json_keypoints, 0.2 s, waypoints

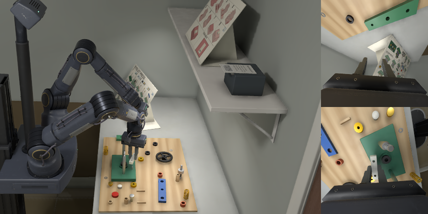R 452 -28 88, 0 0 -100, -95 31 0, 17. L 505 266 167, 34 58 -74, -86 50 0, 43. Base. Camera 354 -1588 1190, 12 88 -47, 99 -9 8
{"right": {"points": [452.2, -29.0, 208.3, 469.6, -34.1, 88.3, 434.9, -22.7, 88.4]}, "left": {"points": [464.9, 197.4, 256.8, 478.1, 282.3, 167.3, 532.8, 250.6, 167.6]}, "base": [0.0, 0.0, 0.000]}

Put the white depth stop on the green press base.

{"right": {"points": [450.8, -27.3, 201.0, 466.5, -29.1, 81.0, 434.9, -24.5, 81.0]}, "left": {"points": [464.9, 197.2, 256.8, 478.1, 282.3, 167.3, 532.8, 250.5, 167.6]}, "base": [0.0, -0.1, 0.000]}
